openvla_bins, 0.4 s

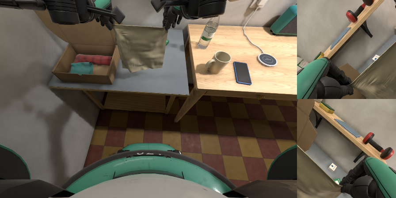R 68 -272 419, -12 14 98, -19 -97 12, 0, tips 14 45 125, 22 51 126, 4 51 127, -13 47 122, -28 49 110. L -142 -273 417, -5 6 100, -19 98 -7, 0, tips 15 -42 126, 22 -52 126, 6 -47 126, -13 -47 122, -27 -49 110. Base. Head 0 55. Camera 542, 0 -45 -89

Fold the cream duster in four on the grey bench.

136 123 133 133 122 116 0 128 128 128 128 128 128 128 128 128 128 128 128 128 128 128 139 141 124 125 120 116 0 128 128 128 128 128 128 128 128 128 128 128 128 128 128 128 128 128 128 128 128
